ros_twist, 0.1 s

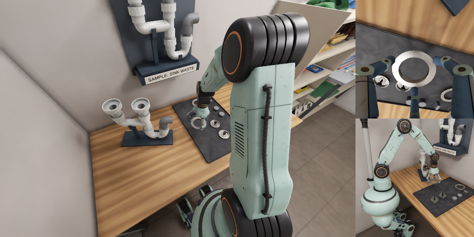R 394 -156 100, 0 0 -100, 96 -29 0, 90, tips 0 -54 147, 45 25 146, -47 27 147. Base. Camera 42 174 708, 56 -30 -78, -47 -88 0

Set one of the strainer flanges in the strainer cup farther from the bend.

twist: {linear: {x: 0.033, y: 0.084, z: 0.221}, angular: {x: 0.01, y: 0.02, z: 0.16}}
gripper: {position: 0.075}
thumb: {thumb_x: 0.000, thumb_y: 0.000, thumb_z: 0.000}
index: {index_x: 0.000, index_y: 0.000, index_z: 0.000}
middle: {middle_x: 0.000, middle_y: 0.000, middle_z: 0.000}
cmd_vel: {linear: {x: 0.000, y: 0.000}, angular: {z: 0.00}}
